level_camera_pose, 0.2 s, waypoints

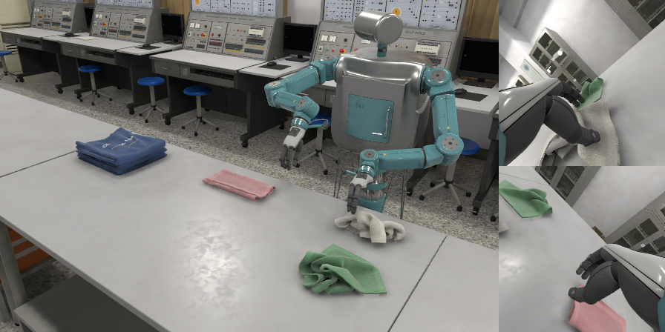R 151 656 1415, -5 100 -7, -61 -9 -79, 30, tips 15 24 124, 21 69 126, 4 69 125. L 348 747 1247, -22 82 -53, 32 57 76, 65, tips 15 -7 124, 21 -87 125, 4 -87 125. Base. Camera 1598, 0 42 91, 100 0 0
R538664604495600493439491421030t500500500i500500500m500500500 L587687562478582447532557576065t500500500i500500500m500500500 B500500500

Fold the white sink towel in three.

Rt500499500i500501500 L586688561478582447532557575065
